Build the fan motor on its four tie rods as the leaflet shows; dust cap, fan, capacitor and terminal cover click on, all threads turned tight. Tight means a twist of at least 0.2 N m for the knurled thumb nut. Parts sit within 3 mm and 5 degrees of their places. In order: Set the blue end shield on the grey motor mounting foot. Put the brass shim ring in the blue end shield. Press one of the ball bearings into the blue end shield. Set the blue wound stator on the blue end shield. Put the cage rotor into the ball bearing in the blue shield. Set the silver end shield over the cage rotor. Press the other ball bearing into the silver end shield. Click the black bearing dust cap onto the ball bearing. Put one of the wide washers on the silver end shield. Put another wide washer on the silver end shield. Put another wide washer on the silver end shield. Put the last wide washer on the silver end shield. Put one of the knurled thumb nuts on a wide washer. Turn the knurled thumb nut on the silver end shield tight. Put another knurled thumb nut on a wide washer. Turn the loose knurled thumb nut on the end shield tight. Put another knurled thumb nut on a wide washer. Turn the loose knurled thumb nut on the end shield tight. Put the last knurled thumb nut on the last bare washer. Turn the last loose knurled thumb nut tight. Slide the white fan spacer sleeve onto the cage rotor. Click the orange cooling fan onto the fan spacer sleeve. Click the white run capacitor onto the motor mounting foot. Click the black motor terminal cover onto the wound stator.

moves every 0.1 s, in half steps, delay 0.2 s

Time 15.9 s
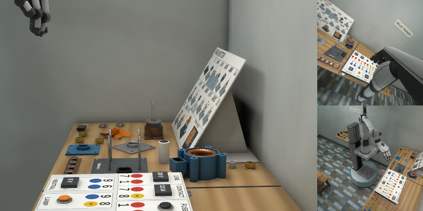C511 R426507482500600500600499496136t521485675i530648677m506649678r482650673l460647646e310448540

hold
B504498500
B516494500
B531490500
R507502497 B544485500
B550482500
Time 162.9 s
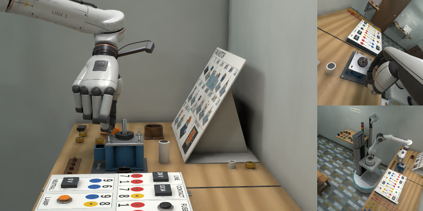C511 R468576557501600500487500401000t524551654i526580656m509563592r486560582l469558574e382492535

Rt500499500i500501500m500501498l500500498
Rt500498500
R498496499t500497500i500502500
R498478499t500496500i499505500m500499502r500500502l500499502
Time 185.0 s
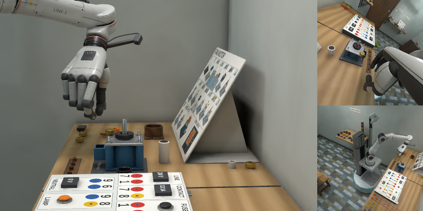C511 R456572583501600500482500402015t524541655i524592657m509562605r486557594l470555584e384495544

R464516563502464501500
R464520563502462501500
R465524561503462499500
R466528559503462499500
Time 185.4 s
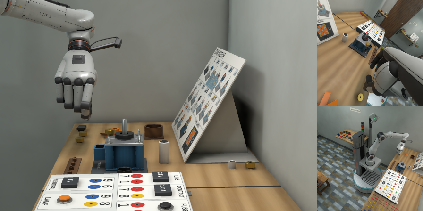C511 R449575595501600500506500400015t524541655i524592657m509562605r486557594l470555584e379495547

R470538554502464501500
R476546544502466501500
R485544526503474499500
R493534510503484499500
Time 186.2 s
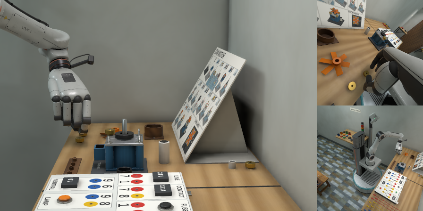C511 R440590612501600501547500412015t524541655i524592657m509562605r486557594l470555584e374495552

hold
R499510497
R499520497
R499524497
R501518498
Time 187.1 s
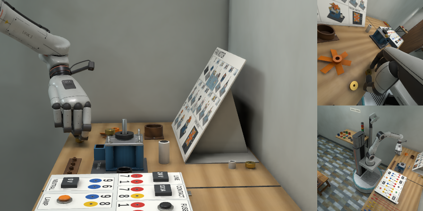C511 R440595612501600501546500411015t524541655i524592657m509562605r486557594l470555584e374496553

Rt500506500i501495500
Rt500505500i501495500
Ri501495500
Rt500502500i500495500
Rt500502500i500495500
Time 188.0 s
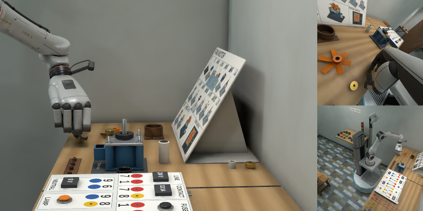C511 R440595612501600501546501411006t524546655i525584657m509562605r486557594l470555584e374496553

Rm500500495r500500496l501501496
R498496499m500500496r500500496l501501496
R499490497i501491496m500500496r500500496
R501478496m500500496r500501496l500501497
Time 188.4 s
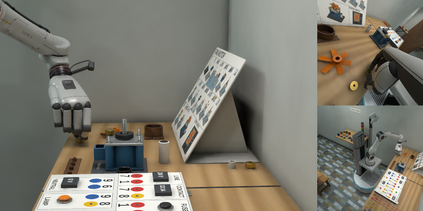C511 R440595612501600501546501411006t525546655i526584656m509562600r486557589l470556580e374496553

R506466492500498500500m500500496r500501496l500501497
R521458473500496500500m500500496r499501496l500501497
R539456451500494500500m500501496r499501497l500501497
R553454434500490500500
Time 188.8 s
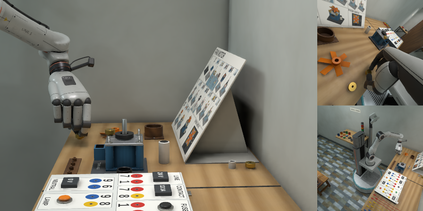C511 R441591612501600501547500412006t525546655i526583657m509562594r486558584l470558576e374495551

R561454423500490500500m500502498r500502498l500501499
R565458421500490500500
R566460419498490499500
R564462418498490499500r499502499
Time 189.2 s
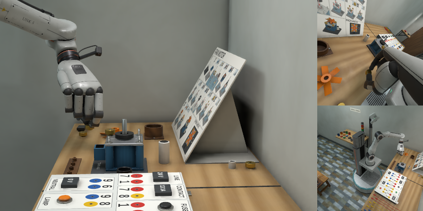C511 R451581599500600501552501415006t525546655i526583657m509564590r486559581l469559573e372491541

R566464419499490497500
R567464417499490497500
R567466417497490498500
R567468417497490498500
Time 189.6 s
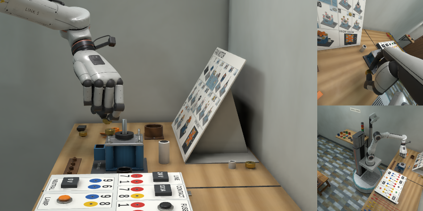C511 R466573582500600502559502419007t525546655i526583657m509564589r485561580l469559572e371489533

R565474421499490497500
R554484433499492497500
R541496448499494497500
R522510472499496497500
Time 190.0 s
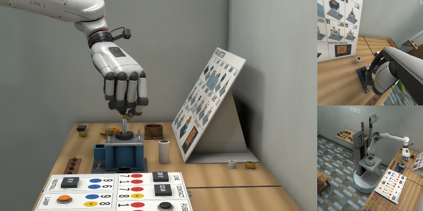C511 R480567564499600501565501424007t525546655i526583657m509564589r485561580l469559572e371488528

R506520487
R498516499
hold
hold
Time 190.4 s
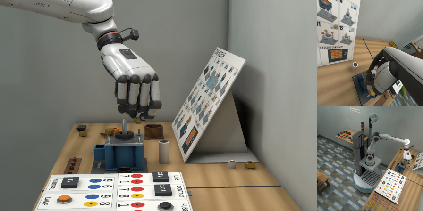C511 R486568557500600501568501427007t525546655i526583657m509564589r485561580l469559572e371488527

hold
hold
R499504497498500499500
R501512498
R500516500
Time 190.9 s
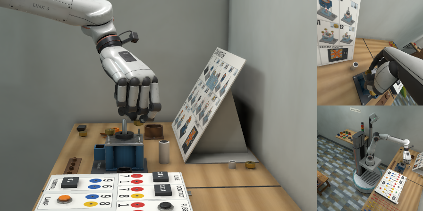C511 R486569557501600501568500426007t525546655i526583657m509564589r485561580l469559572e371488527

R498514499
R497512498
R498512499
hold
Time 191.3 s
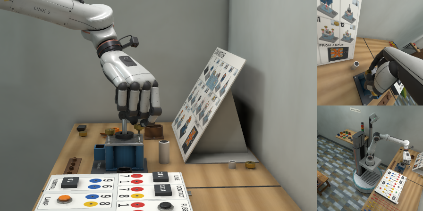C511 R487572557501600500568499426007t525546655i526583657m509564589r485561580l469559572e372489527

hold
Rt500507497i501493497
R498500499t500503499i500498499
Rt500499500i500501500
Rt500498500
R498498499t500497500i500502500
Rt500497500i499503500
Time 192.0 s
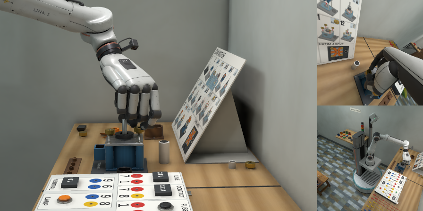C511 R486574557501600500568499426007t524546655i525584657m509564589r485561580l469559572e372489527

R500500500495500507500t500496500i499506500m500499502r500499502l500499502
R500504500489500512500t500498500m500499508r500500505l500500504
R502510501483500517500m500499508r500499506l501497507
R500512500482500519500t500501500m500500509r500499504l501499504
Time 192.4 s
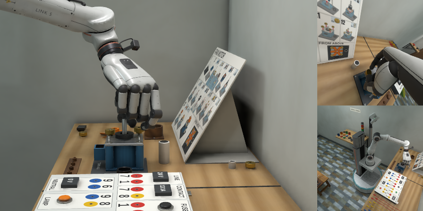C511 R486574557499600499568500426012t524542655i525588657m509564590r485561580l469559573e373489528

R500512500484500520500m500499507r501496506l501497505
R500508500486500517500t500504500i500497500m500499507r500498508l501498506
R494504505t501506498i501495498m500499503r500499505l501499504
R485500507t500501500i500498500m500500502r500500503l501500502
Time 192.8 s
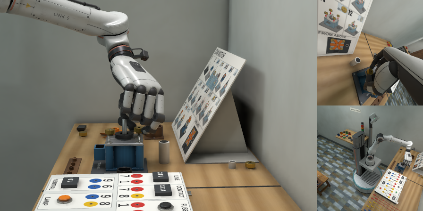C511 R486577557484598485568500426013t524542655i524591657m509562602r486557589l469556581e382492534

R472498495t501503499i501495498m499500500r500500499
R464498482500500500500t501509496i502487494m500500496r500501496l500501497
R486498468t502515493i504480490r500500496l501501496
R521500466t499496502i500501501m500500502r500500503l500500502
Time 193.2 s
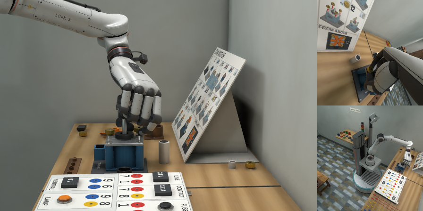C511 R482577557482597483568499426008t525547654i525590657m509562605r486557592l470555584e383493535

R552498499m500500503r500500503l500500503
R560498539t500490504m500500503r500500503
R531500558t506498501
R489500541t508506499l501500500
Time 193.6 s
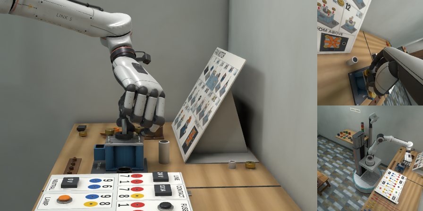C511 R487577555482597484568500426013t517540656i525587656m509562604r486557593l469556584e384493534

R449498496t502503500
R440496456t500503499
R468500441i500496499
R511500456i500494498
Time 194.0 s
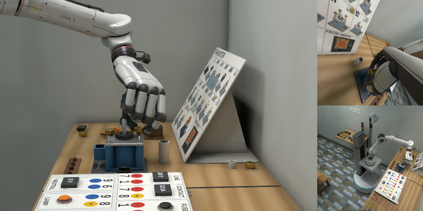C511 R485577559483597482568499427013t526544655i525594658m509561605r486557593l470556584e386494537

R550502498
R558498540i500499500
R529496557
R487498540t505509497
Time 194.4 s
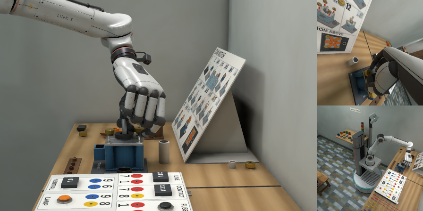C511 R486577553482597483568500426012t520541656i525588656m509561605r486557593l470556584e384493534

R449498496t501503499
R439496455t500501500
R465500442t500499501i500497499
R510498458i500495498
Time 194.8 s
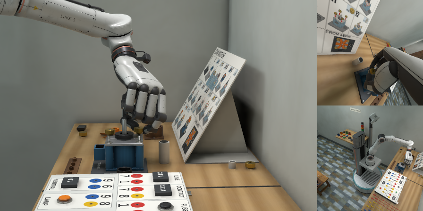C511 R485577559483597482568499427010t525546654i525593658m509561605r486557593l470556584e386494537

R549502500t500499500
R559500538i500499500
R530498555
R487498540t505509497
